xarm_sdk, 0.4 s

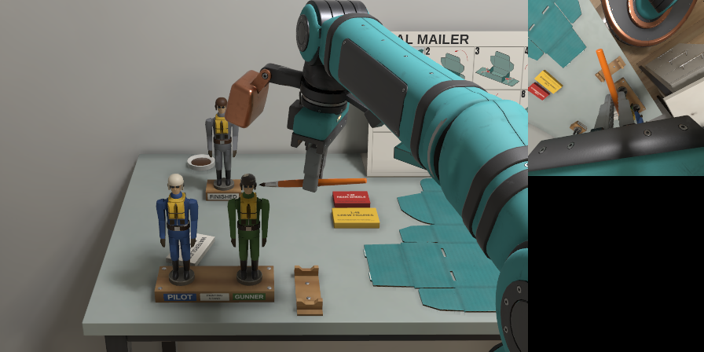R 384 -133 219, 9 5 -100, -45 89 0, 10. Base. Camera -282 534 718, 67 -58 -46, -65 -76 0
arm.set_servo_cartesian([384.2, -133.2, 219.4, 179.8, 5.6, -153.2])
arm.set_gripper_position(74)
base.move(0.0, 0.0, 0.0)

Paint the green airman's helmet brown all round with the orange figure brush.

arm.set_servo_cartesian([442.1, -167.9, 218.8, 180.0, 5.5, -118.1])
arm.set_gripper_position(0)
base.move(-0.1, -0.1, 0.0)
